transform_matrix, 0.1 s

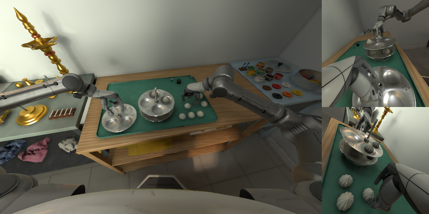R 567 -156 57, 0 0 -100, 50 87 0, 27, tips 14 21 134, 17 80 135, 7 47 80, -11 43 71. L 487 254 56, -34 -23 -91, -55 84 -1, 22, tips 14 -24 134, 16 -78 135, 7 -47 80, -11 -44 71. Camera 131 2 535, 63 1 -77, 2 -100 0
right matrix: -0.866 0.500 -0.004 0.567 0.500 0.866 0.001 -0.156 0.003 -0.001 -1.000 0.057; gripper: 0.027; thumb: 0.014 0.021 0.134; index: 0.017 0.080 0.135; middle: 0.007 0.047 0.080; ring: -0.011 0.043 0.071
left matrix: -0.767 -0.546 -0.337 0.487 -0.498 0.838 -0.226 0.254 0.406 -0.005 -0.914 0.056; gripper: 0.022; thumb: 0.014 -0.024 0.134; index: 0.016 -0.078 0.135; middle: 0.007 -0.047 0.080; ring: -0.011 -0.044 0.071

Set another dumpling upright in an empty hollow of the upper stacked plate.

right matrix: -0.866 0.500 -0.003 0.567 0.500 0.866 0.001 -0.156 0.003 -0.001 -1.000 0.057; ring: -0.011 0.044 0.071
left matrix: -0.767 -0.546 -0.337 0.487 -0.497 0.838 -0.226 0.254 0.406 -0.006 -0.914 0.056; gripper: 0.023; thumb: 0.015 -0.024 0.134
